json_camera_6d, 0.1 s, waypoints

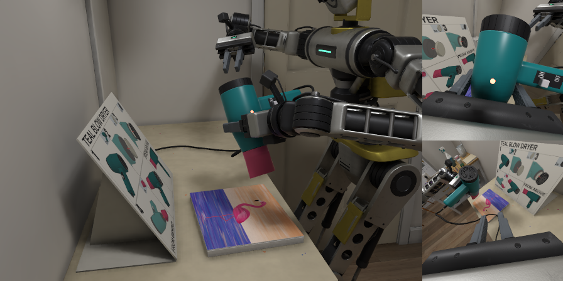R 59 -211 1043, -16 80 -58, -93 7 37, 24. L 74 -36 809, -49 3 87, 85 -19 48, 77. Base. Camera 1248, -4 -95 -32
{"right": {"position": [0.059, -0.211, 1.043], "rotation": [-0.335, -0.596, -0.730, -0.928, 0.074, 0.365], "gripper": 0.024}, "left": {"position": [0.074, -0.036, 0.809], "rotation": [-0.178, -0.981, -0.071, 0.854, -0.190, 0.484], "gripper": 0.077}, "base": [0.000, 0.000, 0.000]}

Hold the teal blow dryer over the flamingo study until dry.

{"right": {"position": [0.059, -0.211, 1.043], "rotation": [-0.338, -0.590, -0.733, -0.926, 0.069, 0.371], "gripper": 0.024}, "left": {"position": [0.077, -0.036, 0.805], "rotation": [-0.182, -0.981, -0.070, 0.855, -0.193, 0.481], "gripper": 0.067}, "base": [0.000, 0.000, 0.000]}
